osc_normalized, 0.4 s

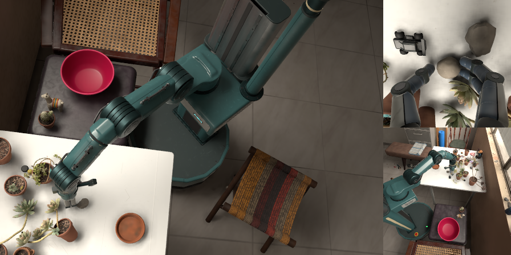R 647 34 735, 5 -2 -100, 41 91 0, 36, tips 0 -25 122, 10 25 123, -10 25 123. Camera 716 344 2061, -39 -17 -91, -74 65 20

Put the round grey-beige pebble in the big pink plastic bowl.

[0.000, 0.000, 0.000, 0.000, 0.000, 0.000, 0.45, 0.000, 0.006, 0.000, 0.000, -0.022, 0.000, 0.000, -0.007, 0.000]
